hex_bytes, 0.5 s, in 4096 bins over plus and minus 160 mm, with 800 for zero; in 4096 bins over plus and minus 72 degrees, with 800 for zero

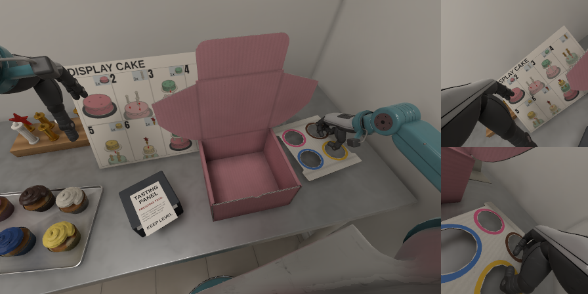R 345 517 432, -1 100 3, -35 -3 94, 16, tips 16 21 107, 18 60 108, 6 44 65. L -280 267 293, 5 100 5, 28 3 -96, 96, tips 15 12 123, 21 -106 124, 4 -106 125. Base. Head -21 52. Camera 1398, 0 79 61, 100 0 0

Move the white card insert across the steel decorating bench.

7CA32A7D47F980385CFD3800800800800800800800800800800800800800800800000800800800800800800800800800800800800800800
